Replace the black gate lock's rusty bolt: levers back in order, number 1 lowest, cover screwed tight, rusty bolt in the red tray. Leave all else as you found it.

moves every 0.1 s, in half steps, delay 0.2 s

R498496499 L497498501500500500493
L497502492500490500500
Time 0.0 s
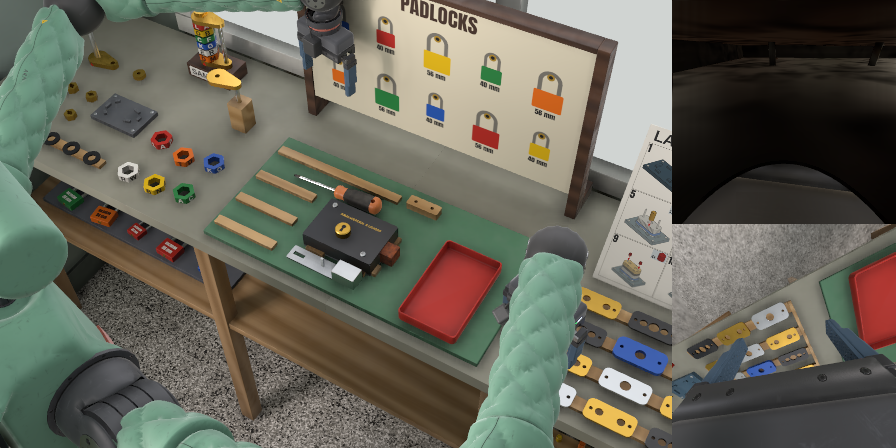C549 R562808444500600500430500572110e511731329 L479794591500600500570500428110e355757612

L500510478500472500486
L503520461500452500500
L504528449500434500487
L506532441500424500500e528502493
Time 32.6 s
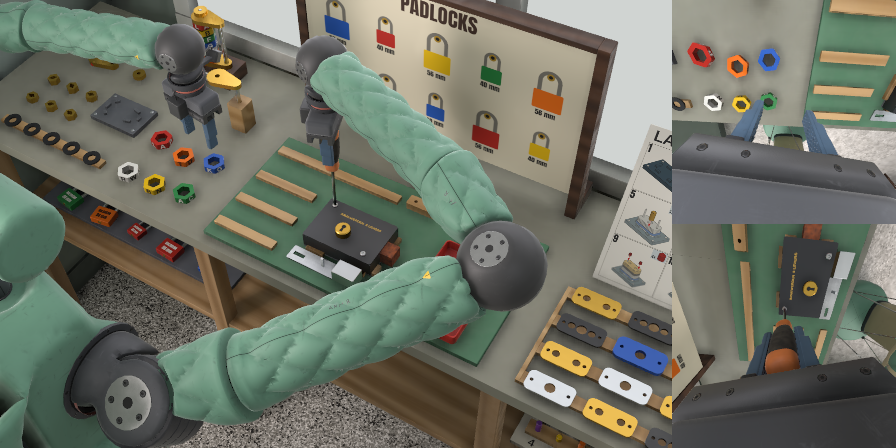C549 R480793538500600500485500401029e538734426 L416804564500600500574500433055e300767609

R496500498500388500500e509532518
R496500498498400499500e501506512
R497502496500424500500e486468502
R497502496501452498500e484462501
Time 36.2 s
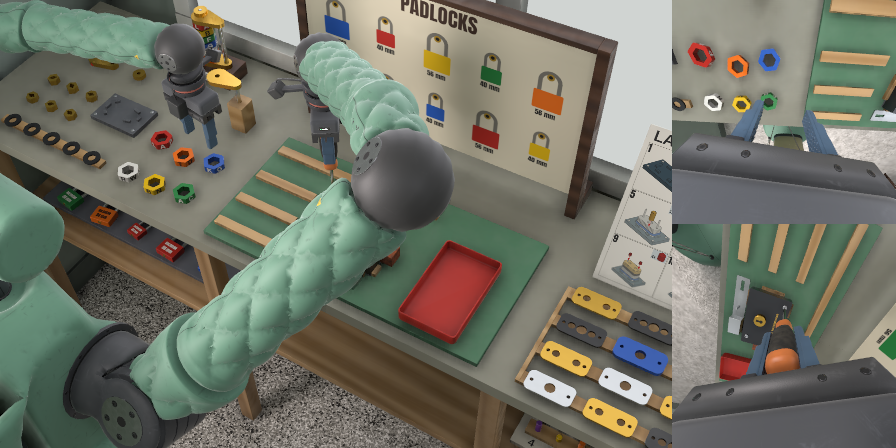C549 R479792537500600499512501599029e506688423 L416804564500600500574500433055e300767609

R498498499500556500500e531534515
R499504497500528500500e533536514
R499506497e528530516
R499504497500502500500e525528516
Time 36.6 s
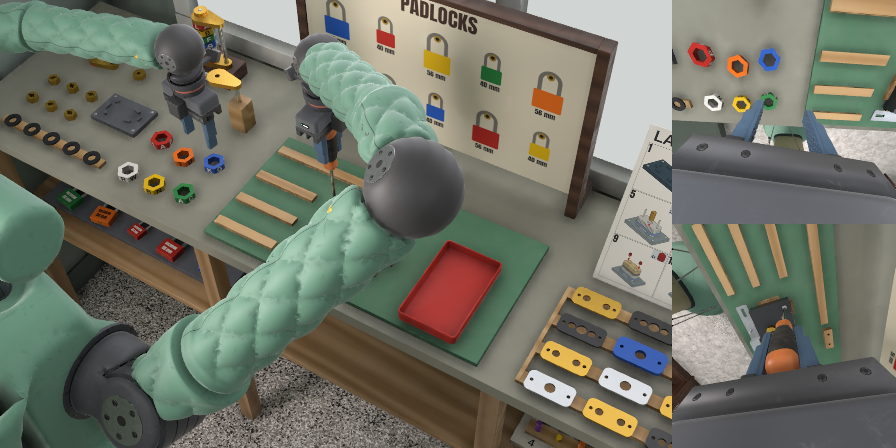C549 R479792538501600500561500579029e509692423 L416804564500600500574500433055e300767609

R498504499500498500500e528532516
R499504497500480500500e543554516
R499502497500458500500e549562514
R501500498499428502500
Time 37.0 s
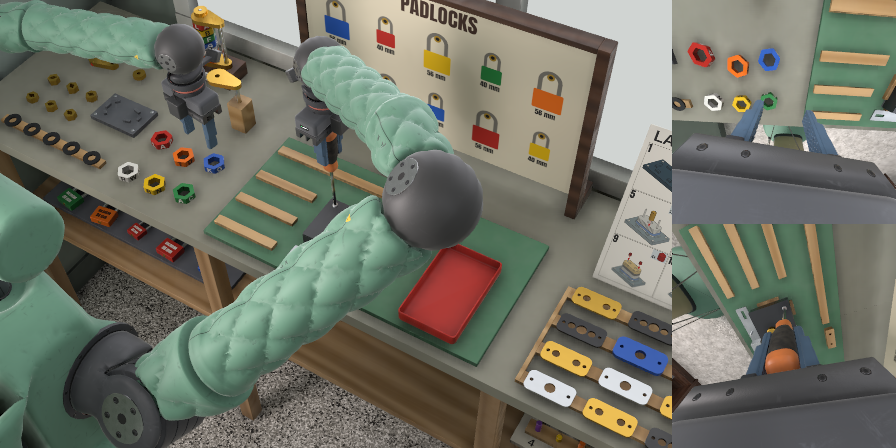C549 R479793538501600500561500580029e514697423 L416804564500600500574500433055e300767609

R499500497499404502500e540554514
R499500497500394500500
R499500497500390500500e533552514
R499500497500390500500
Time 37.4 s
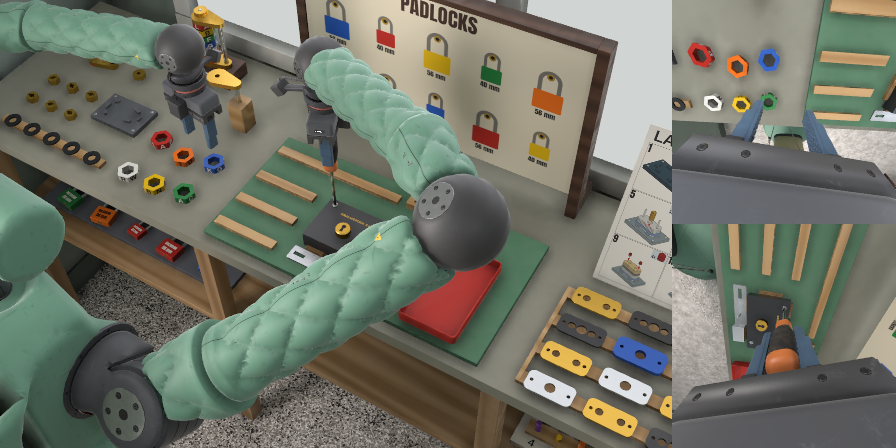C549 R479793537501600500509500600029e523708423 L416804564500600500574500433055e300767609

R501500498500392500500e528550516
R501500498497396501500
R501500498498400499500e512524517
R499500497498398499500
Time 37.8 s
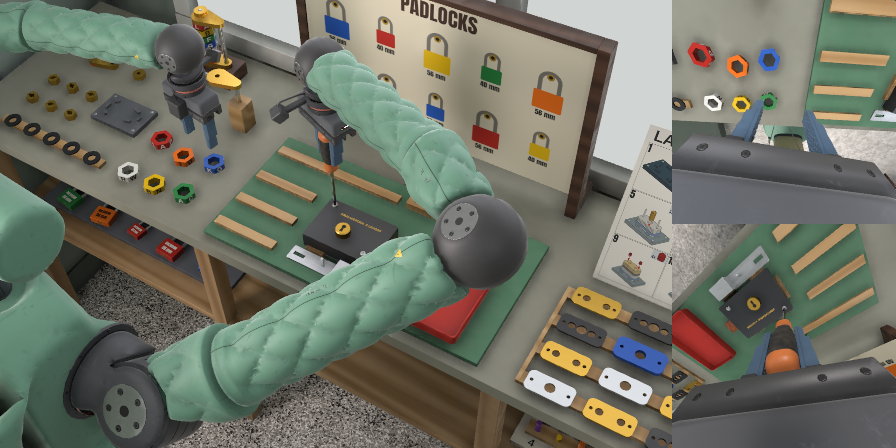C549 R480793537500600500434500575029e529717423 L416804564500600500574500433055e300767609

R499500497498394499500
R498500499498394499500e517536519
R500500500498392499500
R500500500498392499500e517538521
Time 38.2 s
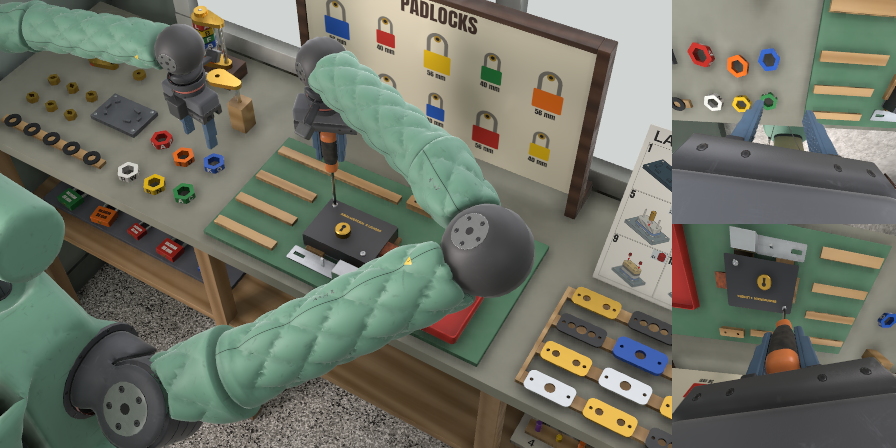C549 R480793537500600501400500509029e532722423 L416804564500600500574500433055e300767609

R498500499498390499500
R498500499499390497500e515536520
R498500499501392498500
R498500499500394500500e512534517
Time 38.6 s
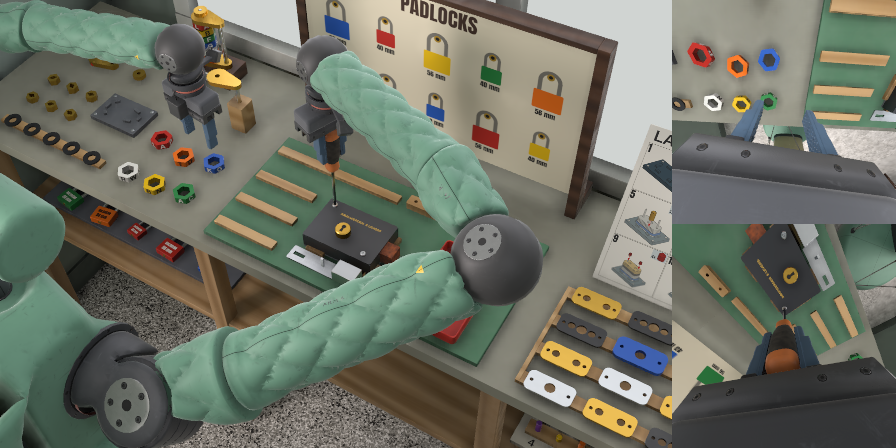C549 R480793538500600500418500442029e536729425 L416804564500600500574500433055e300767609

R498500499498394499500
R498500499499394497500e511532519
R498500499501394498500
R498500499500394500500e503510512
